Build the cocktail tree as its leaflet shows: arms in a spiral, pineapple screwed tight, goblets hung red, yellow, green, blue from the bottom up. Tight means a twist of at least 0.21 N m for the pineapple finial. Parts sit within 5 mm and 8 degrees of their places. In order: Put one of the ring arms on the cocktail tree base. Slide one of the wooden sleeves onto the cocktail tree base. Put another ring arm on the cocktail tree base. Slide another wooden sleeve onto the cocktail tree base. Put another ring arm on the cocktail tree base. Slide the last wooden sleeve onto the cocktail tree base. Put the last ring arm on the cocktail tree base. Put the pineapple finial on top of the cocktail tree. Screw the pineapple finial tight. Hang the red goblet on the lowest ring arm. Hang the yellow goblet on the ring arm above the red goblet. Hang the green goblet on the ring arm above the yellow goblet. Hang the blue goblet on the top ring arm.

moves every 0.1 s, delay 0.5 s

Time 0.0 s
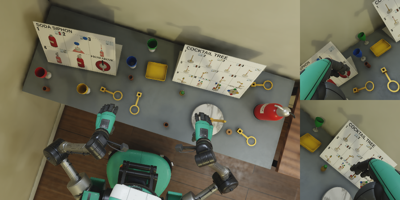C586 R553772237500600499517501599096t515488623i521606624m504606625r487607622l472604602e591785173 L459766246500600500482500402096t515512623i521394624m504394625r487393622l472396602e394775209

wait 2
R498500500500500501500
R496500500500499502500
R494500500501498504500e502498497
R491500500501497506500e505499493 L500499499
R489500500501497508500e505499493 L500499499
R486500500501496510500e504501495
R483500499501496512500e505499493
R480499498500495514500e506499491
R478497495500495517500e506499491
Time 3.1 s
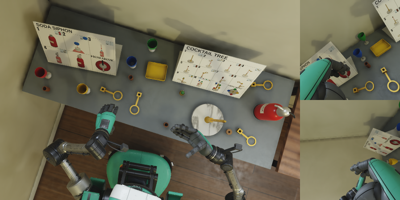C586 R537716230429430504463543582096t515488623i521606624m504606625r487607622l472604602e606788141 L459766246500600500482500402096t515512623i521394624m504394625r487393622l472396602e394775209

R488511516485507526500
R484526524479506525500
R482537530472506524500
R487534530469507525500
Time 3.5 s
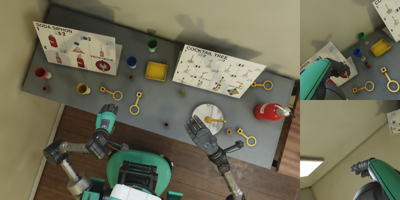C586 R548708239477408530449538577096t515488623i521606624m504606625r487607622l472604602e605787142 L459766246500600500482500402096t515512623i521394624m504394625r487393622l472396602e394775209

R498517523470508528500e481469521
R511496512473508534500e480465514
R523485500475508543500e481466507
R531490490477510553500e485472500
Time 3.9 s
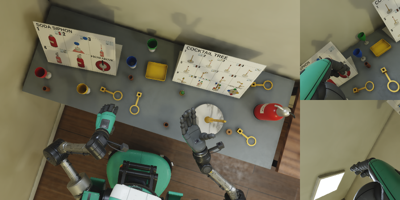C586 R545715248513416553442537573096t515488623i521606624m504606625r487607622l472604602e602782151 L459766246500600500482500402096t515512623i521394624m504394625r487393622l472396602e394775209

R536503483478512558500e492481493
R535515480481513557500e498489490
R531519478484515554500e502495489
R527520477486516550500e503497489
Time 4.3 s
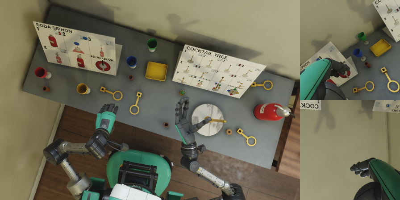C586 R548722257549458576433538564096t515488623i521606624m504606625r487607622l472604602e594769158 L459766246500600500482500402096t515512623i521394624m504394625r487393622l472396602e394775209

R522517475487517547500e504499489
R517515475487517544500e504500490
R512511474488516541500e503499491
R509509475488516537500e503500491
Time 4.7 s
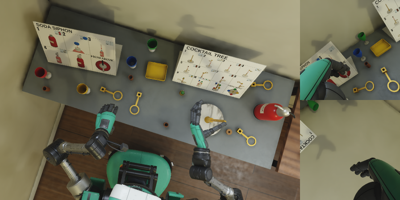C586 R562727250567529568429500570096t515488623i521606624m504606625r487607622l472604602e593763154 L459766246500600500482500402096t515512623i521394624m504394625r487393622l472396602e394775209

R508507476488515534500e503501491
R506504477489514531500e503501492
R505502477490513528500e503502494
R503500479490512524500e502501494
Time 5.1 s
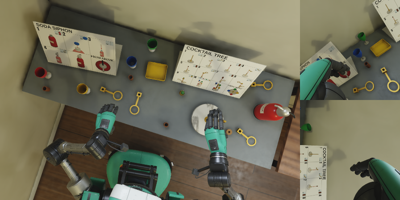C586 R570736239544579544457476587096t515488623i521606624m504606625r487607622l472604602e594763150 L459766246500600500482500402096t515512623i521394624m504394625r487393622l472396602e394775209

R503500481490511522500e501500495
R502499483491509519500e501500495
R502499485492508516500
R502498487494507513500
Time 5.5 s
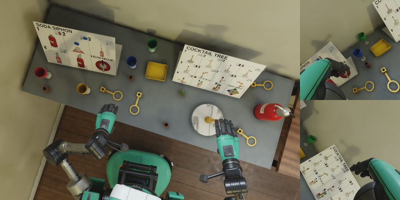C586 R571739228508597524488477597096t515488623i521606624m504606625r487607622l472604602e596764146 L459766246500600500482500402096t515512623i521394624m504394625r487393622l472396602e394775209

R502498489495506511500
R501498492496504508500
R501499494496502505500
R500500497498501503500
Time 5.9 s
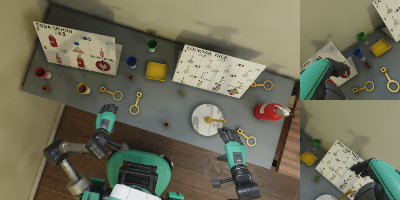C586 R571739220481598512508490599096t515488623i521606624m504606625r487607622l472604602e596764144 L459766246500600500482500402096t515512623i521394624m504394625r487393622l472396602e394775209

hold
hold
hold
Rm500499500
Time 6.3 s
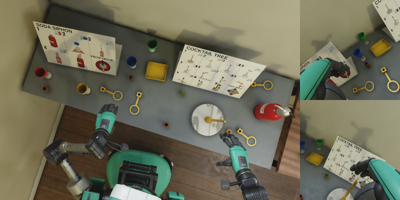C586 R572739216468595507517498599096t515488623i521606624m504606625r487607622l472604602e597764144 L459766245500600500482500402096t515512623i521394624m504394625r487393622l472396602e394775209

Ri498500500m500488501r500494501l500499501
Ri496500500m500457488r500467498l502482507
Ri495500500m501441464r502438474l505451500
R500499499i496500500m502454454r502443453l507437475
Rm502478464r503467451l505454452
Rm501495484r502492471l504482460
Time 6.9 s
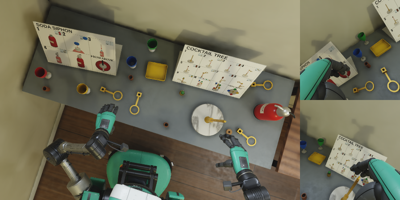C586 R572739215466594506517500598096t515488623i521606624m504604626r488606622l472604602e597765144 L459766246500600500482500402096t515512623i521394624m504394625r487393622l472396602e394775209

Rm501498493l500499479
R500500500m500500495l501500497
R497504502t500505501i500490501r500501495l500501496
R490511507500501501500t500510502i500485502
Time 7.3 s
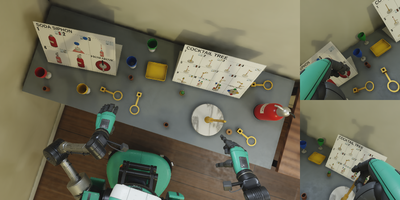C586 R572739215466594506517500598072t515488623i516605624m506545582r490541580l478539582e597764144 L459766246500600500482500402096t515512623i521394624m504394625r487393622l472396602e394775209

R482520514t500511501i500484501
R475529520500501501500t500513500i500487500r500500499e505510500
R470536524500502501500t500510500i500488500e505511501
R467538525500502502500t500511500i500490500e504510504
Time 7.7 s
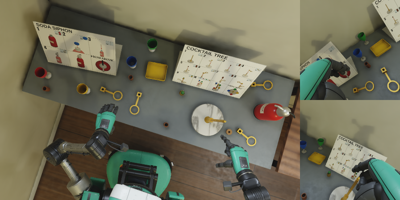C586 R571739215467594506517500598070t515489623i515603624m506544575r490540570l479538562e597765144 L459766246500600500482500402096t515512623i521394624m504394625r487393622l472396602e394775209

R466538525501501502500t500512500i500495500e503509506
R467538525501501502500t500503500i500497500
R467539525501502502500t500515499i501483498m500500498r500500498l500500499
R467539526t500501500i500499500m500499500r499500500l500499500
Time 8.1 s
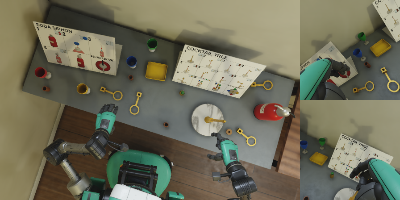C586 R562750223466594507520500598045t515504624i515584625m506544574r490540566l479539559e599769144 L459766246500600500482500402096t515512623i521394624m504394625r487393622l472396602e394775209

R467538526501502502500t500503500m500500501r500500501
R467538526t500498500m500500501r500500501
R467539525501502502500e493500518
R467538525e492499518
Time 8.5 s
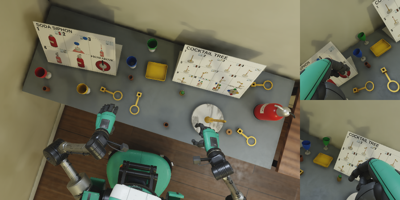C586 R548767233463593508522500598032t515513625i516575625m506544574r490540566l479539559e599772148 L459766245500600500482500402096t515512623i521394624m504394625r487393622l472396602e394775209

R467538525501502502500
R467539526
R467539526500502502500
R467538526501502502500
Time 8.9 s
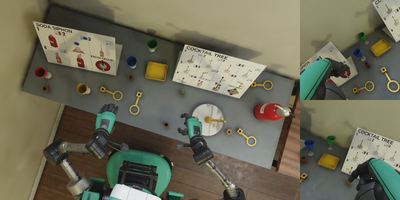C586 R534783244462592509524500597029t515516624i515577625m506544574r490540566l478539559e597773155 L459766246500600500482500402096t515512623i521394624m504394625r487393622l472396602e394775209

R467538525e481502527
R467538525501502502500
R468538526
R468539526501502502500
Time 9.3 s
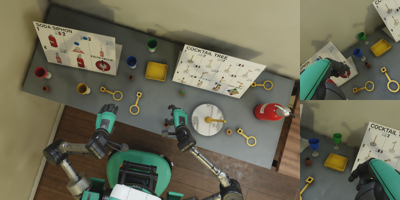C586 R520799255460591510526501597029t515516624i515578625m506544574r490540566l478539559e592774165 L459766246500600500482500402096t515512623i521394624m504394625r487393622l472396602e394775209

R469540525
R471541524501502501500e474513525
R475538521e475511521
R481532515
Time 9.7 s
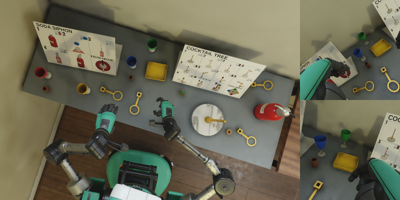C586 R507815265458590511528501596029t515516624i515578625m506544574r490540566l478539559e584776177 L459766246500600500482500402096t515512623i521394624m504394625r487393622l472396602e394775209

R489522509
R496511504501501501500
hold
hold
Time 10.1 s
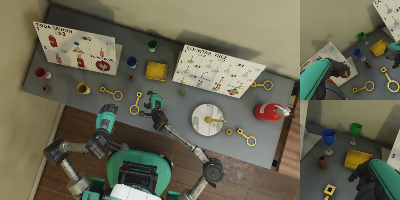C586 R494832275457589512529501596029t515516624i515578625m506544574r490540566l478539559e573782188 L459766246500600500482500402096t515512623i521394624m504394625r487393622l472396602e394775209

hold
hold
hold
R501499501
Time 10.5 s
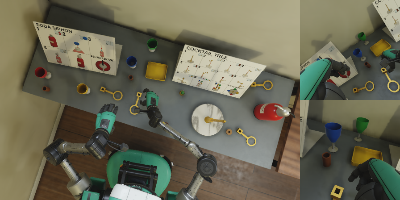C586 R491838277456589513530501595029t515516624i515578625m506544574r490540566l478539559e570785191 L459766246500600500482500402096t515512623i521394624m504394625r487393622l472396602e394775209

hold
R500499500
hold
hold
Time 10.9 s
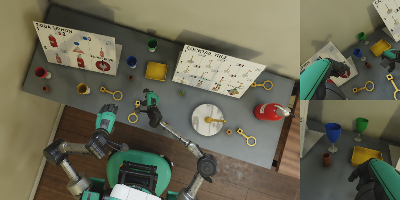C586 R491838277456589513530501595029t515516624i515578625m506544574r490540566l478539559e570785191 L459766246500600500482500402096t515512623i521394624m504394625r487393622l472396602e394775209

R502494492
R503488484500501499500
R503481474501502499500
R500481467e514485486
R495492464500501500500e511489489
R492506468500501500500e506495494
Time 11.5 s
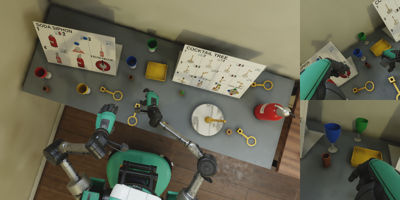C586 R491838277456589513530501595029t515516624i515578625m506544574r490540566l478539559e570784190 L459766246500600500482500402096t515512623i521394624m504394625r487393622l472396602e394775209

R492518481
R493518495
R495513500499500500500
R498505501
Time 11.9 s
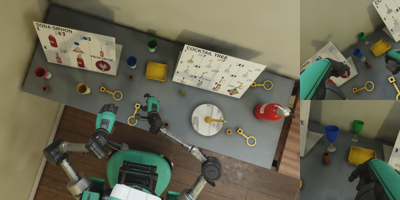C586 R492831266457589515532499595029t515516624i515578625m506544574r490540566l478539559e576779185 L459766246500600500482500402096t515512623i521394624m504394625r487393622l472396602e394775209

R500500500
hold
hold
hold
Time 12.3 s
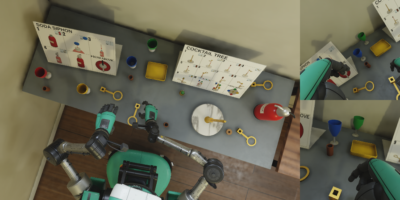C586 R489837260457589515533499594029t515516624i515578625m506544574r490540566l478539559e575781186 L459766246500600500482500402096t515512623i521394624m504394625r487393622l472396602e394775209

R496506503
R491514506
R488522507
R489523508t500503500i500498500
R491520505t500505500i500495500e489508508
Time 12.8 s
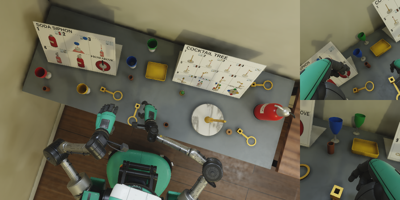C586 R489838260457589515533500594029t515516624i515578625m506544574r490540566l478539559e575781187 L459766246500600500482500402096t515512623i521394624m504394625r487393622l472396602e394775209

R495514503t500505500
R498506501t500501500i500498500
R500503499500501500500t500505499i500495499l501501500
Rt500501500i500498500
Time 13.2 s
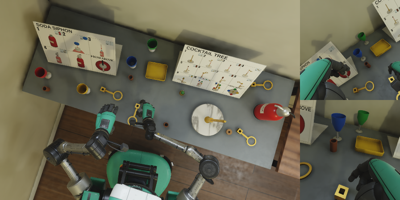C586 R485846263457589515533500594029t515517624i515577625m506544574r490540566l478539559e571786190 L459766246500600500482500402096t515512623i521394624m504394625r487393622l472396602e394775209

R500500500t500504500i500496500
Rt500509499i500491499m500500497r500500497l500500498
Rt501517496i502483496
Rt501519495i502481495m500500497r500500497l500500497
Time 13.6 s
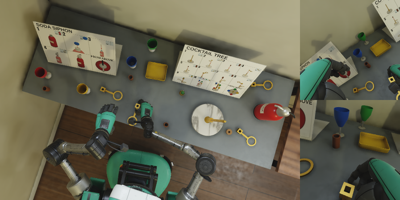C586 R484849263457589515533500594022t515521624i516573625m506544574r490540566l478539559e569787192 L459766245500600500482500402096t515512623i521394624m504394625r487393622l472396602e394775209

Rt501517495i502483495m500500497r500500497
Rm500500497r500500497l501501498
Rt501517495m500500497r500500497l501501498
Rt502517495m500500497r500500497l501501498
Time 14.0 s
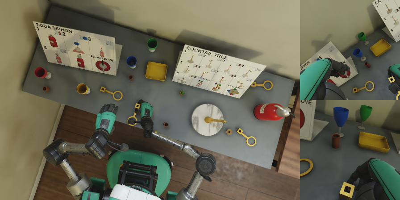C586 R484849263458589515534500594011t516528624i516565625m506543572r490540564l479539558e569787192 L459766246500600500482500402096t515512623i521394624m504394625r487393622l472396602e394775209

Rm500500497l500500498
Rm500500497r500501497l500500498
hold
R500497500m500501498l500501498
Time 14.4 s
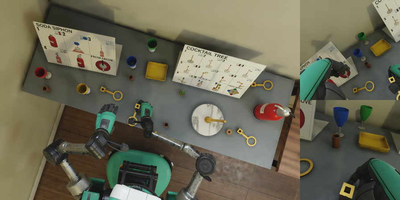C586 R484849263458589516534500594010t515529623i515564625m506544568r490540560l479540555e569787192 L459766246500600500482500402096t515512623i521394624m504394625r487393622l472396602e394775209

R500487500
R501474499m500501498r499501499
R507461498e508482491
R515452496e514477485
R522448495r500501499e519479481
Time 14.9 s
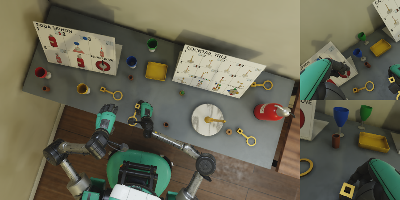C586 R484849263458589515534500594010t515529624i515564625m506544564r490541557l479541552e569787192 L459766246500600500482500402096t515512623i521394624m504394625r487393622l472396602e394775209

R527448494500499500500e521481478 Le500500500
R529450494e521484477
R530451494e520487477
R530451494e517490479
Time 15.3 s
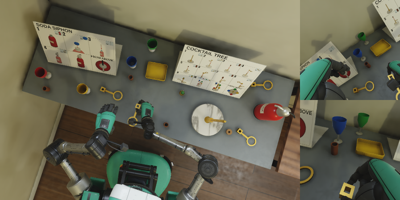C586 R487835263458589516534499594010t515529624i515564625m506545563r490542557l478541551e572781188 L459766246500600500482500402096t515512623i521394624m504394625r487393622l472396602e394775209

R531451493e515490479
R531451493e513489479
R531451493500499500500
R531452493
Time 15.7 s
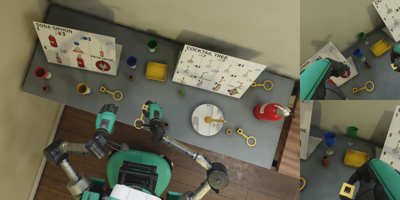C586 R498814260457589516533499594010t515529624i515564625m506545562r490542556l478541551e581774179 L459766246500600500482500402096t515512623i521394624m504394625r487393622l472396602e394775209

R532453493
R533453493
R534454492e504491487
R535455491499499500500e502490488
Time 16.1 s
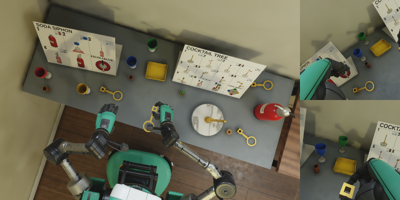C586 R511794258457589515533499595010t515529624i515564625m506545562r490542556l478541551e587770170 L459766246500600500482500402096t515512623i521394624m504394625r487393622l472396602e394775209

R536456491e501491490
R539459490e502494490
R542463489500499500500
R547472488
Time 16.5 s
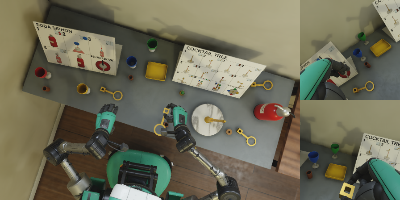C586 R524775255457589515532500595010t515529624i515564625m506545562r490542556l478541551e589768165 L459766246500600500482500402096t515512623i521394624m504394625r487393622l472396602e394775209

R552481488
R555489489500499500500
R556494490e510507486
R556497490e509506486
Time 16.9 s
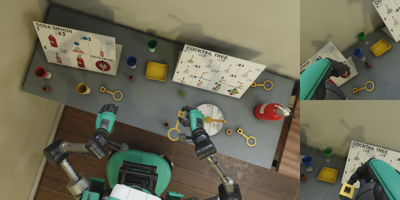C586 R540758251456589514531500595010t515529624i515564625m506545562r490542556l478541551e590765160 L459766246500600500482500402096t515512623i521394624m504394625r487393622l472396602e394775209

R556498490500500499500e507505490
R556501490500499499500e506506493
R554503492e504504496
R545503493e502502498
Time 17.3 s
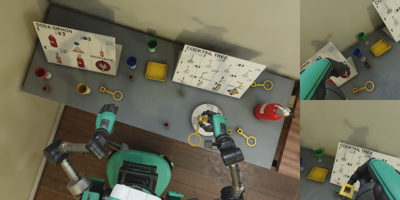C586 R563753246456589513529500596010t515529624i515564625m506545562r490542556l478541551e594767155 L459766246500600500482500402096t515512623i521394624m504394625r487393622l472396602e394775209

R533502495
R517501497
R506499499
hold
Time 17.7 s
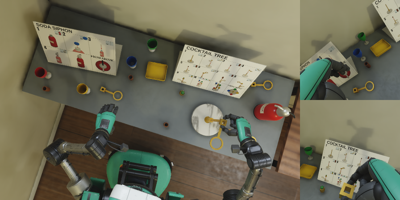C586 R586753242456589513528500596010t515529624i515564625m506545562r490542556l478541551e597770152 L459766245500600500482500402096t515512623i521394624m504394625r487393622l472396602e394775209

hold
hold
hold
R499500499
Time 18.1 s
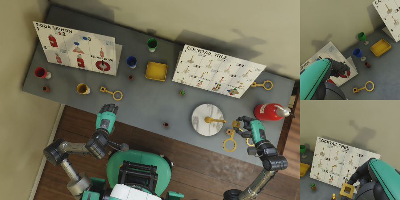C586 R595753241456589513528500596010t515529624i515564625m506545562r490542556l478541551e597770152 L459766246500600500482500402096t515512623i521394624m504394625r487393622l472396602e394775209

hold
R499499499
hold
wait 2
R499496499 L500496499
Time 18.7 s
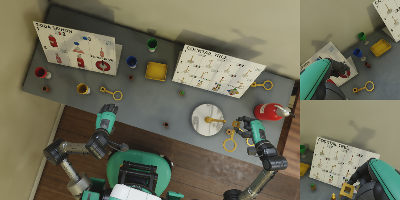C586 R595753241457589513529500596010t515529624i515564625m506545562r490542556l478541551e597770152 L459766246500600500482500402096t515512623i521394624m504394625r487393622l472396602e394775209

R499488497e498497507 L500489497501500500500e501491497
R499478496e497493512 L499480496e502483495
R500472496501500500500e494485512 L499472496e502476495
R500473497e492482511 L499473497e505478496
R501478499e492483509 L499478500500500500500e504482497
R500480502e492482508 L500480502e504483497
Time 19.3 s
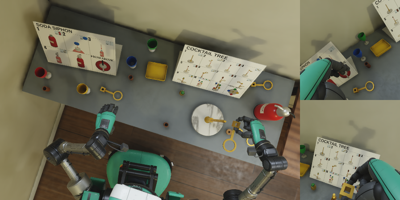C586 R594751241457589513528500596010t515529624i515564625m506545562r490542556l478541551e597770153 L459764245500600500482500402096t515512623i521394624m504394625r487393622l472396602e394774209

R500482502e493482505 L500482502e502483496
R500483501e493483505 L500484500e502484496
R500486500e494486505 L500486500e502486498
R500486501e493487506 L501487501e502487498
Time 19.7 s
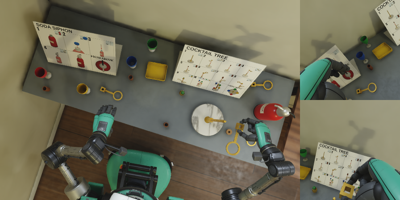C586 R594740239456589514528499596010t515529624i515564625m506545562r490542556l478541551e594763157 L459753244500600501482501402096t515512623i521394624m504394625r487393622l472396602e396765207

R501490503499500500500e493489507 L501489502499500500500e502489498
R500496503e495495507 L500495503e499491498
R500500502e498499504 Le497497500
Re499503503
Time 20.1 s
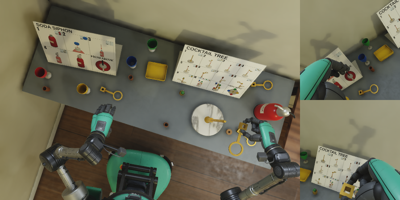C586 R594733240456589514528499596010t515529624i515564625m506545562r490542556l478541551e591756160 L459746245500600501482501402096t515512623i521394624m504394625r487393622l472396602e397758205

hold
hold
R504507497
R509517495
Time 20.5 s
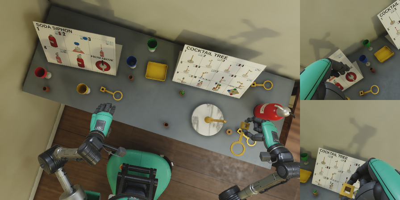C586 R595731241456589513528500596010t515529624i515564625m506545562r490542556l478541551e589754162 L459744245500600500482500402096t515512623i521394624m504394625r487393622l472396602e397755204

R515530495
R515538495499500500500
R507543497
R496541500500500500500
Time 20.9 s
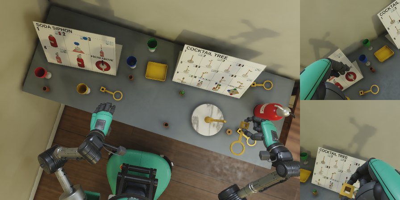C586 R595732241456589513528500596010t515529624i515564625m506545562r490542556l478541551e590755162 L459744246500600500482500402096t515512623i521394624m504394625r487393622l472396602e397755204

R487531503e510524485
R484519504
R488508503
R495502501
